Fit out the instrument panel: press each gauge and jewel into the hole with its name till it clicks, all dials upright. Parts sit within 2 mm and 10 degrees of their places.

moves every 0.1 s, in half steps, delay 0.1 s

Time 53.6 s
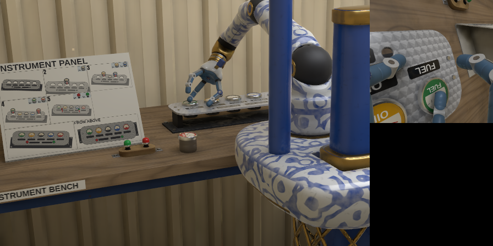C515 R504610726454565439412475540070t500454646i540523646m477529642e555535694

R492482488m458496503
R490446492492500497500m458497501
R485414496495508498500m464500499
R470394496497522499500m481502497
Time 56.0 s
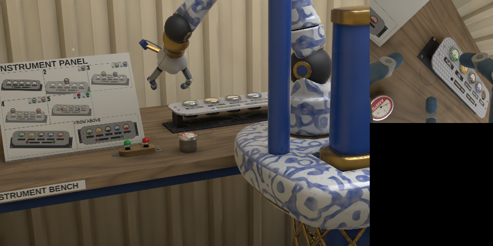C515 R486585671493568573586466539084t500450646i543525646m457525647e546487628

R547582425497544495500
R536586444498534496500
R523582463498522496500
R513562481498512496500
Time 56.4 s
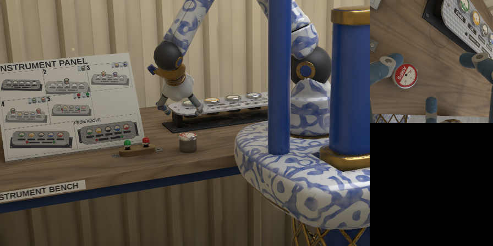C515 R495600658515568572592465514084t500450646i543525646m457525647e533493630

R506538493
R502516499
R500506500
hold
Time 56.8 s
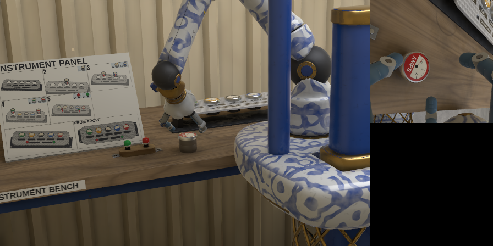C515 R497609656520568571592463510084t500450646i543525646m457525647e525499631

hold
R501504511500504500500
R501510522500510500500
R501518526498512501500
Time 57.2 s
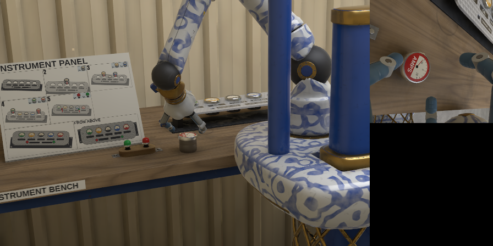C515 R497610657521568570593463508084t500450646i543525646m457525647e524500632

R501524526498510501500
R500526520500506500500
R500526509500504500500t500503500i497499500m502499500
R501520502t500508500i493496500m507496500
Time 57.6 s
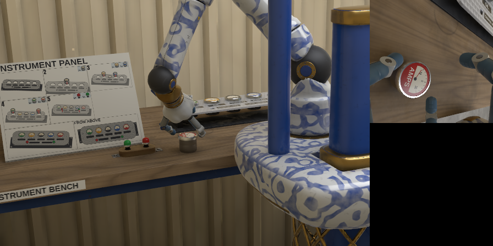C515 R497615662526568568593463502084t500450646i543525646m457525647e521503635

R500512500t500512500i490494500m510494500
R500504500t500512500i490494500m510494500
Rt500512500i490494500m511494500
Rt500501500i499500500m502499500
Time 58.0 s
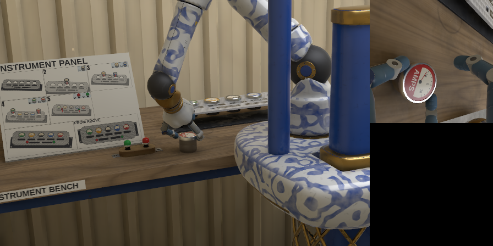C515 R497618662526568568593463501065t500460647i535520646m464521647e519505635

Rt500504499i497498499m507495498
Rt500507497i493496497m512490495
Rt500511497i489494497m514489495
Rt500512497m512489496
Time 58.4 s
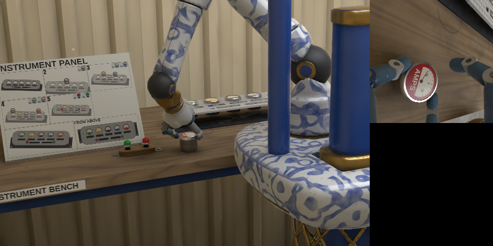C515 R497618662526568568593463501059t500461647i530517645m467521647e519505635

Rt500514497i493496498m512487496
hold
Rm511486496
R500496500
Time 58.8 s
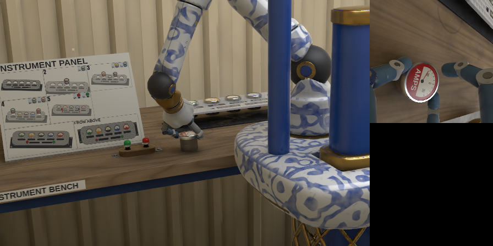C515 R497618662526568568593463501050t500462647i519512643m469522646e519505635

R501480502
R501460506500498500500m511484496
R501432526500492500500
R503412549500488500500
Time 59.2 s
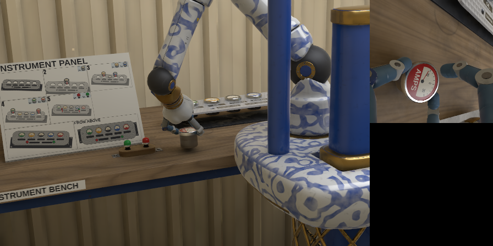C515 R497614662526568568593463502050t500462647i519511642m468522646e522502635

R503412573501482502500
R505420592503476501500
R508430604502470499500
R513440609502466499500m511483496
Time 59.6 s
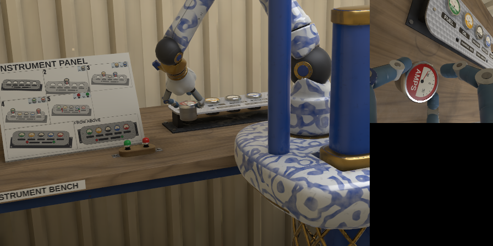C515 R497594680514569571592464517050t500462647i519511642m468522646e545488634

R517446613502464499500
R522452615502462499500
R530456614501460502500
R537460615501458502500
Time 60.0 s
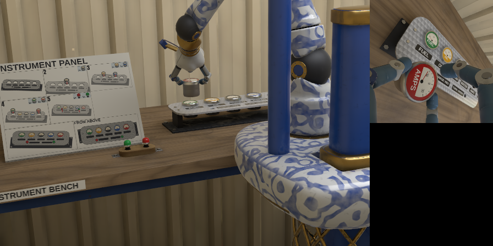C515 R501583705495569572584463541051t500462647i519511642m466521647e559484632

R547464612503454501500
R554468607503454501500
R552476584500460500500
R546486562500468500500e528502527
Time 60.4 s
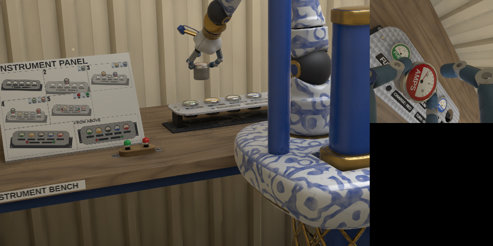C515 R509577726474568568569463563051t500462647i519511642m466521647e565483633

R542488553500472500500e536504534
R551488554500470500500e532506536
R570488562501458502500e534512550
R594492571501450502500e544522568
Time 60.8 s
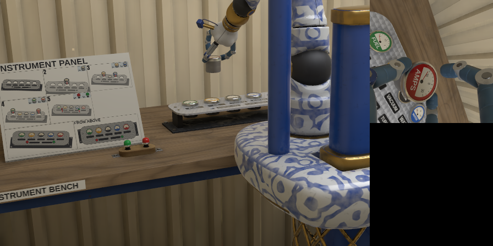C515 R520574739456569558549464580051t500462647i519511642m466521647e573485643

R613502565500448500500
R620512550500446500500
R621522534500448500500
R623534523500454500500
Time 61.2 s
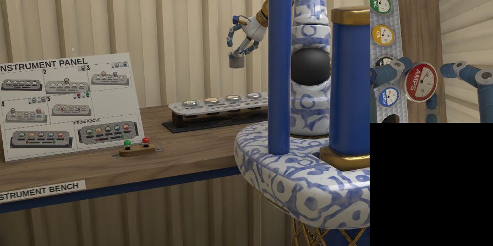C515 R544575751437568536514464592051t500462647i519511642m466521647e585493660

R618548512500458500500
R605560504500462500500
R580570501500472500500
R552572498500482500500
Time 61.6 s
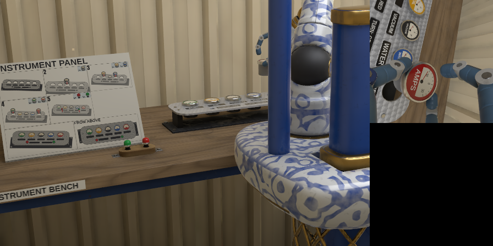C515 R568586752429568516486464592051t500462647i519511642m466521647e599506673

R526556499
R509534500500498500500
R502514499
hold
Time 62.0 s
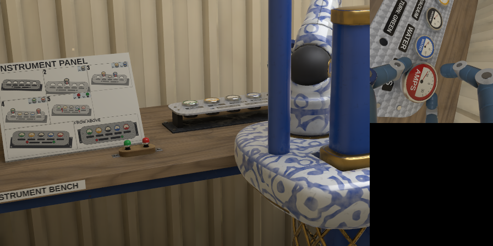C515 R573596752427568511480464591051t500462647i519511642m466521647e602512677

hold
R497500503
R493506519
R490512531500502500500
